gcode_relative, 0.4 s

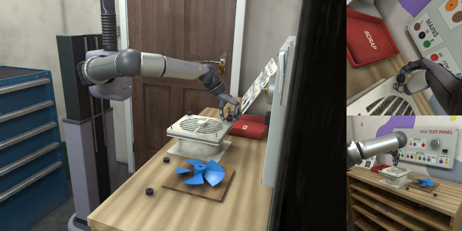R 599 -9 108, -1 -1 -100, 95 31 -1, 28, tips 13 19 105, 20 60 106, 6 60 106, -8 34 54. Base. Camera 803 -1007 463, -38 86 -33, 91 41 0

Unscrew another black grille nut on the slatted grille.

G91 G1 X1.0 Y0.4 Z-0.1 A0.0 B-0.4 C-44.2 S27.8
M100 (ring) 0.0 -0.1 1.0
